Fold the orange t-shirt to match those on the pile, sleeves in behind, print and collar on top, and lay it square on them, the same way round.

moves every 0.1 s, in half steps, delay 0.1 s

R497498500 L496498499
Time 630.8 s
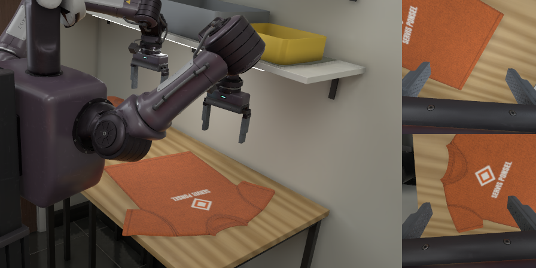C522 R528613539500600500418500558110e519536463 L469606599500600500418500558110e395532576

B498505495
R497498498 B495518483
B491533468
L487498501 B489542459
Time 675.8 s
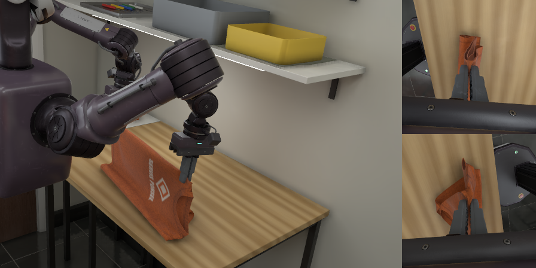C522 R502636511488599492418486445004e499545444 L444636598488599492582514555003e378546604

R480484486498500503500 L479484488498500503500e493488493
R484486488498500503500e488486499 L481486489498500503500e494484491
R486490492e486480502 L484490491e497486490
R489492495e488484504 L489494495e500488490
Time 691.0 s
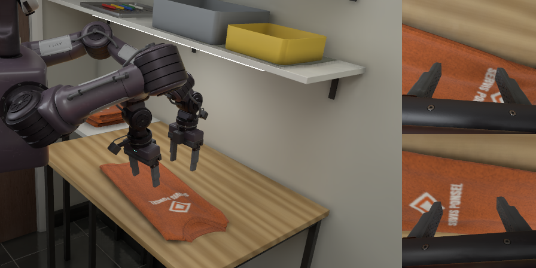C522 R475658547516597516427500568078e482554474 L502658577500600500573500432079e430566593

B508548441
B506540450
B504531461
B503519475
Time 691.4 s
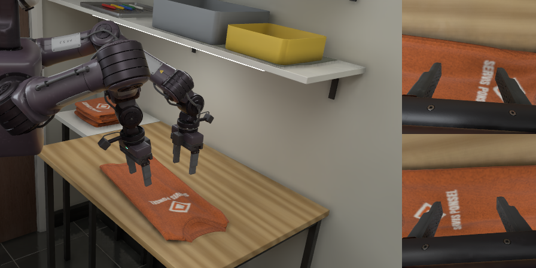C522 R471658549518597513441500581078e464554475 L503658573500600500559500419079e435566602

B501508489
hold
hold
L496498499
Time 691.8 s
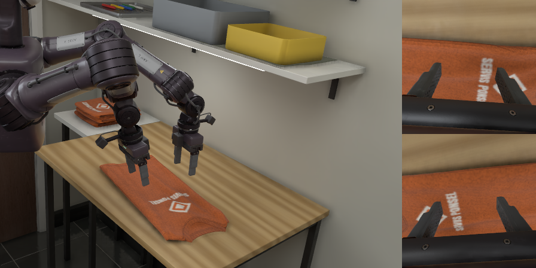C522 R470658549519597512445500583078e460554475 L504658571500600500555500417079e436566604

hold
hold
hold
hold
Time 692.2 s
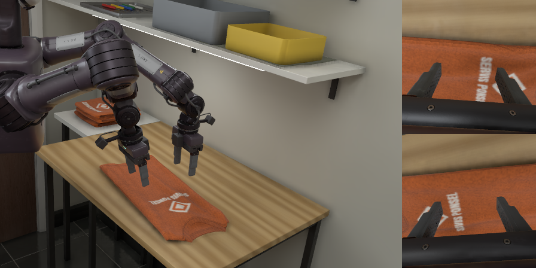C522 R470658549519597512445500583078e460554475 L503658571500600500555500417079e436566604

hold
R497502500 L497502500
R497514500e502518501 L496514502e501522496
R499532502e502536501 L496532502e501538496
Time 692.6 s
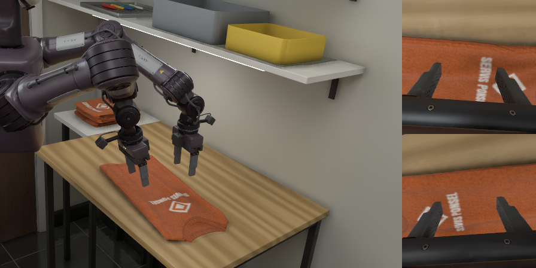C522 R470658548519597512445500583078e460555475 L504658571500600500555500417079e436568604

R499544502e503544502 L496544502e502548497
R499546502e504544505 L499544502e502548497
R496540502e503542502 L497540500e502546497
R496528502e498538499 L496530502e501540496
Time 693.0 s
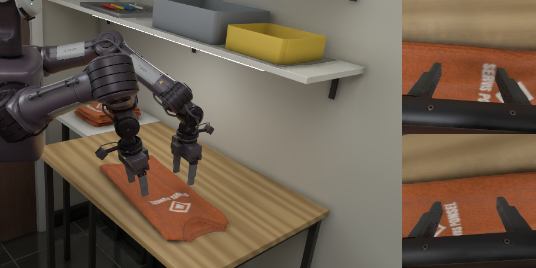C522 R470668549519597512445500583078e460565476 L504668571500600500555500417079e437577604

R497512500e497522498 L496512502e499524494
hold
hold
hold
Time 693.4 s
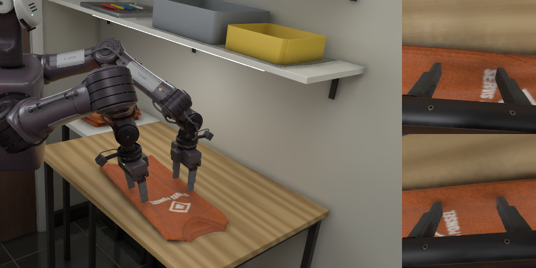C522 R470671549519597512445500583078e459567475 L503671571500600500555500417079e436580604

hold
R498502503 L498504503
R498506506 L495506507
R500510507500498500500 L496510509500498500500e505518506
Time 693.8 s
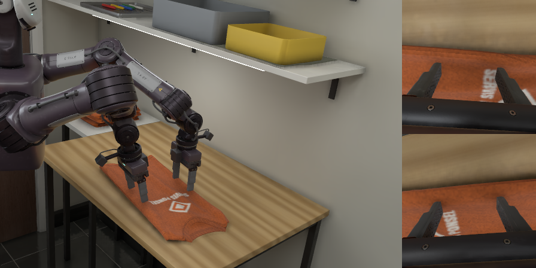C522 R470671549519597512445500583078e460567476 L503671571500600500555500417079e436580604

R500512510 L497514510e507524507
R500512507500498500500 L499514509500498500500
R499512504500498500497 L498512506
R498510503500500500496 L496510502498500499497
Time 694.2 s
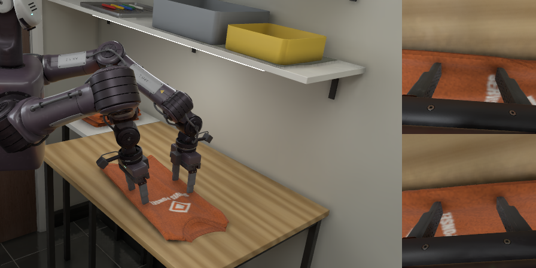C522 R471674550519597513444500583078e461569478 L503674573500600500556500417079e437583606

R496508502500500500509 L496510502498500499496
R496508502 L496508502500500500509
R499506502 L496506502
L496504502
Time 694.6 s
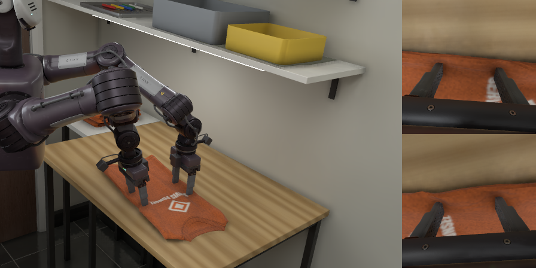C522 R471676551518597513443500582074e462570479 L503677573500600500556500417075e438584606

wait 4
R497504500 L497504500
hold
R498504499 L497504500
R500504500500500500497 L497506500500500500497
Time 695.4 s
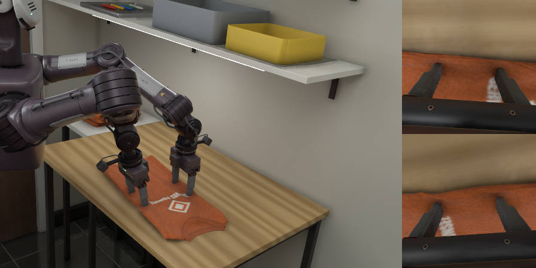C522 R471676551519597513443500582077e462570479 L503677573500600500556500417077e438584606

L498504499
R500504497
hold
hold
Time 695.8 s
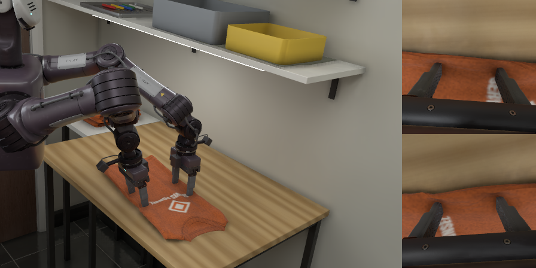C522 R471676550519597513443500582075e462570479 L503677573500600500556500417075e438585606

hold
R500504500500500500497 L497504500500500500496
L498504499
R498504499500500500496 L498504499500500500497
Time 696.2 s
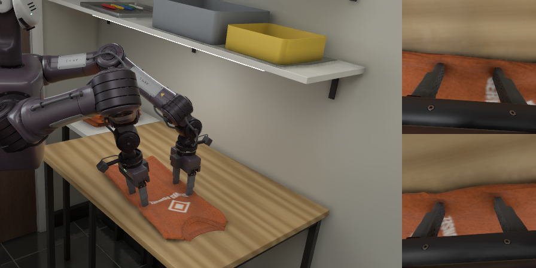C522 R471676550519597513443500582071e462570478 L504677573500600500557500418071e438585605

R500504497
L498504499
hold
hold
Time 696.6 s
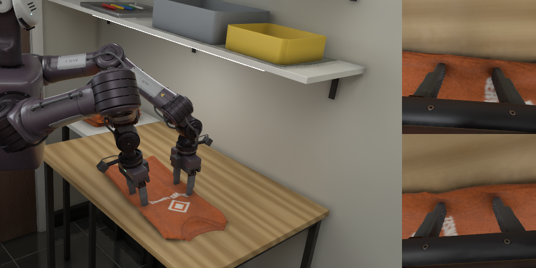C522 R471676550519597513443500582067e462570478 L504677572500600500557500418068e438585605

R501504498499500502497 L497504500500500500496
L498504499
hold
R498504499
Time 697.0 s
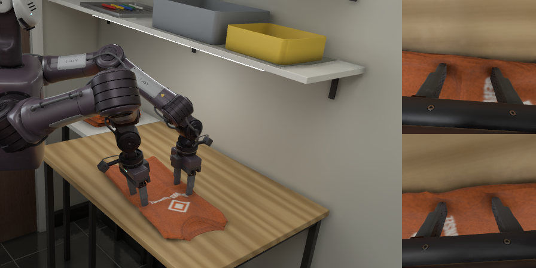C522 R471676550518597513443500582064e462570478 L504677572500600500557500418064e438585604

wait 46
R498504499500500500496 L497504500498500499497
R500504497 L498504499
L498504499500500500500
L498504499500500500497
